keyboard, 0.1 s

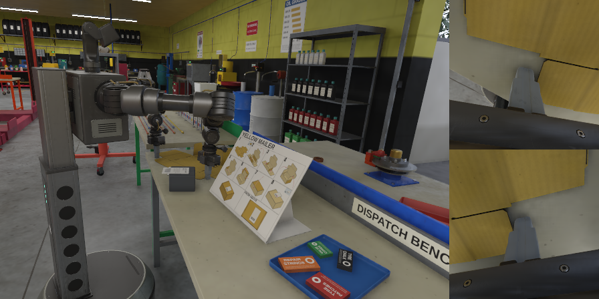R -57 515 1305, -3 100 3, 73 5 -69, 0. L -364 515 1594, 4 100 -4, 73 -6 -68, 0. Base. Camera 1327, 1 28 96, 100 -5 0

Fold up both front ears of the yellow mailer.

R> a1 w1 L> d2 s2
